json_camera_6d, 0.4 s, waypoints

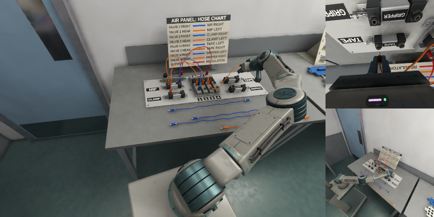R 505 -241 932, -8 0 100, -99 12 -8, 12. Base. Camera 656, 0 -64 -77
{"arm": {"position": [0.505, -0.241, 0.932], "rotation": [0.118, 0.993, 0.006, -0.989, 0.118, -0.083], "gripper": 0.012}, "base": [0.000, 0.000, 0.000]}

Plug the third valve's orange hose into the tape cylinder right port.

{"arm": {"position": [0.506, -0.229, 0.947], "rotation": [0.117, 0.993, 0.007, -0.990, 0.117, -0.083], "gripper": 0.000}, "base": [0.000, 0.000, -0.001]}
